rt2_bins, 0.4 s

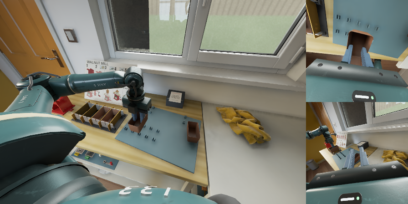R 428 -239 1062, 49 87 0, 87 -49 0, 16. L 367 280 942, 0 1 -100, 16 -99 -1, 27. Base. Head 31 39. Camera 103 44 1325, 67 40 -63, 51 -86 0

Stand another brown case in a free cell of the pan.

0 128 128 128 128 128 128 217 122 206 127 130 128 131 190 128 128 128 128 128
